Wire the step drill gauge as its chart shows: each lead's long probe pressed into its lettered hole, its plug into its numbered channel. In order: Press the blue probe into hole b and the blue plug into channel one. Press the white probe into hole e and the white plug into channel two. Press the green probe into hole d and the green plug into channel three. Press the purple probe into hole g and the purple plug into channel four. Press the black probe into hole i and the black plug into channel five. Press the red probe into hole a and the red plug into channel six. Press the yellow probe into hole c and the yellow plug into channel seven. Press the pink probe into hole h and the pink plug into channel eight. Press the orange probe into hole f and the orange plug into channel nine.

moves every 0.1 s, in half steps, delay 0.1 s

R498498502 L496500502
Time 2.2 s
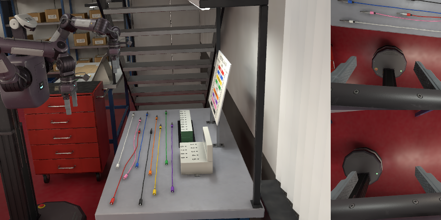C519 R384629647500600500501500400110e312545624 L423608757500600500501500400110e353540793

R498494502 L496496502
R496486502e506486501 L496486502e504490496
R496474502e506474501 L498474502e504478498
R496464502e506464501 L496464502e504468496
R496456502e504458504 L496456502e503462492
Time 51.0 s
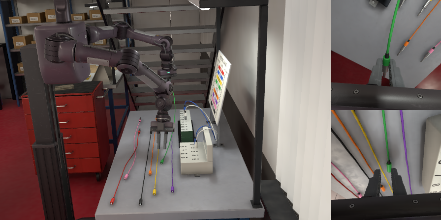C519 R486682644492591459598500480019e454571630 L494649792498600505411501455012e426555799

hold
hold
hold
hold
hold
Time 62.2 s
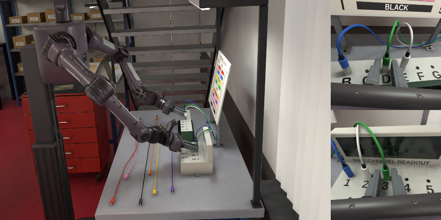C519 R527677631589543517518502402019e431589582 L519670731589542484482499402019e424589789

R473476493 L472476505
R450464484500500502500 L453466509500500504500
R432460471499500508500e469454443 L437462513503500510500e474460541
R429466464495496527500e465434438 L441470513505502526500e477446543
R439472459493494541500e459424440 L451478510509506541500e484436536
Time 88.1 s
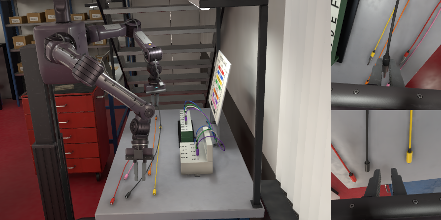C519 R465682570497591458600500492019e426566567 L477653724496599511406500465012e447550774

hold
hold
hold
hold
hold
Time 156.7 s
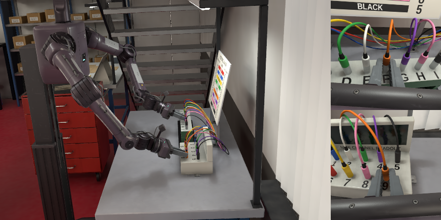C519 R515677616590542515517500401012e421588572 L519670713590541484483499402012e436587777

L498492500
hold
hold
R496496502 L498498500
R496500502500500498510 L498502500500500498510e507500489
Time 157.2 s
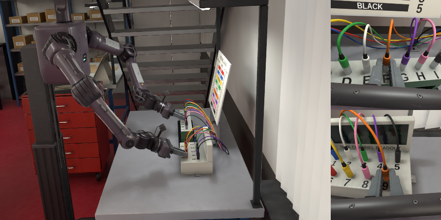C519 R515677616589543515517500401012e420587571 L519670713589542484483499402012e436587778

R496500502500500498507 L498502500500500498507
hold
hold
R494500499 L496500502
R486490498 L487488506
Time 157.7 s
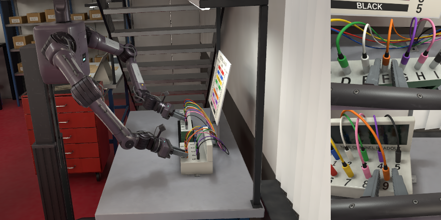C519 R515677616589542515517500401019e421588572 L519670713590542484483499402019e437587777

R473478495 L473476509
R454462487 L453464515e480486536
R435452477500500500517 L435454528500500500517e464484554
R426440466 L426442539e455472565
R427436460500500500535 L429436544500500500534e443474567
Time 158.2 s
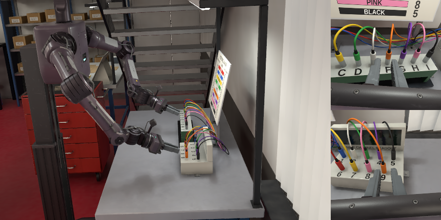C519 R503668612589543515517500401019e414581564 L508661717589542484483499402019e432583786

R441440460 L440442543
R456454465500498498536 L456454539500500498519
R473468475 L473468527
R486480485 L486480518
R495490494 L495490509
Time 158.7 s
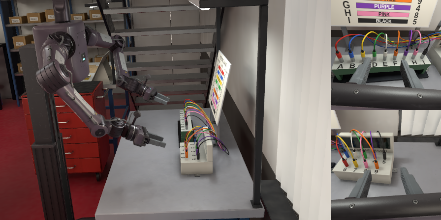C519 R490655602589542516518499402055e398568554 L495648727589542484483499402055e419576800

hold
R496498500
hold
hold
hold
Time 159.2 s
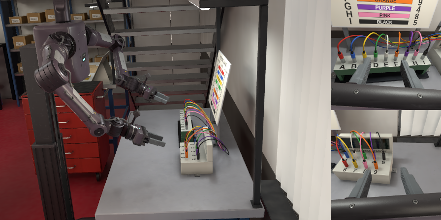C519 R490654602589542516518499402055e397567554 L495647727590542484483499402055e418575801

hold
hold
hold
hold
hold
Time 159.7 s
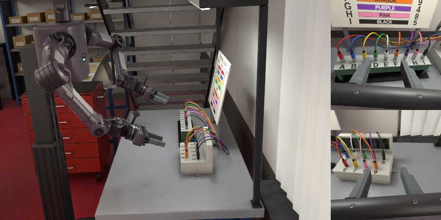C519 R490655602589542516518499402055e397567554 L495647727590542484483499402055e418575801

hold
hold
hold
hold
hold
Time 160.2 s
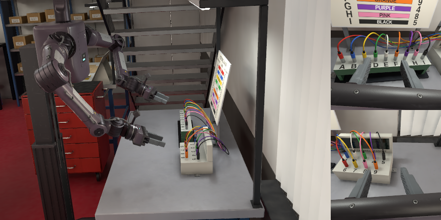C519 R490655602589542516518499402055e397567554 L495647727590542484483499402055e418575801

done
